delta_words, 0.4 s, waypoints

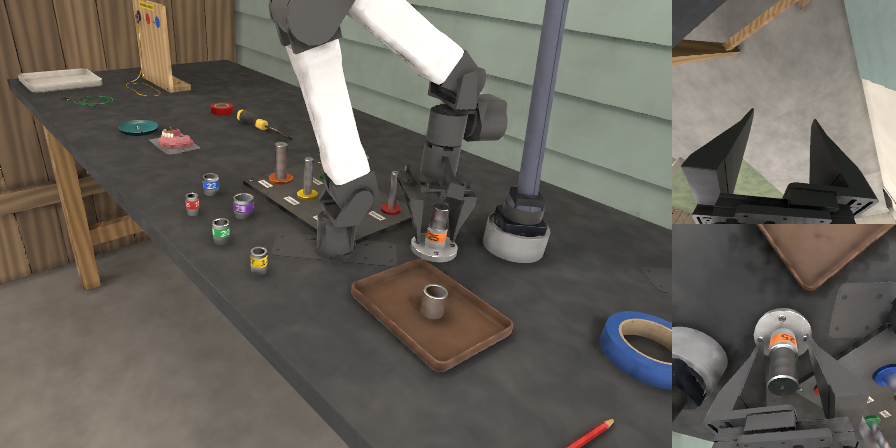R 189 396 682, -1 100 -1, -99 -1 -10, 56. L 595 318 286, 0 100 3, 100 0 0, 75. Camera 424, 3 49 87, 100 -6 0

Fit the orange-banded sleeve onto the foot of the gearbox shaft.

R right 2 up 86 near 8 cw 2 close 1 L right 0
